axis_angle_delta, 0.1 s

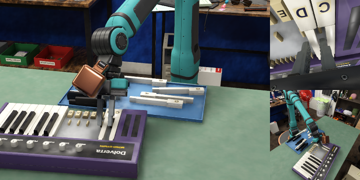R 719 -64 50, 51 12 -85, -23 97 0, 18. Camera 1556 345 660, -82 -31 -48, -35 94 -1

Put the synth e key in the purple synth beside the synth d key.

position: -0.2 -0.1 0.8; rotation: 0.09 0.98 -0.20 0.1; gripper: 2.7
